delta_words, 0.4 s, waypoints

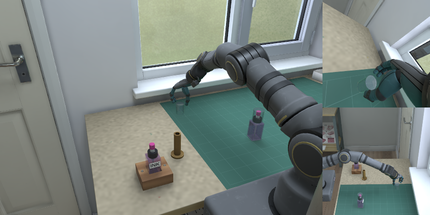R 70 461 922, 1 100 -1, -84 1 54, 47, tips 13 9 104, 20 69 105, 5 69 105. Base. Camera 518, -1 47 88, 100 3 0

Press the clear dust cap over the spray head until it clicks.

R down 15 tipaway 0 close 15t500507500i500491500m500491500 B500500500
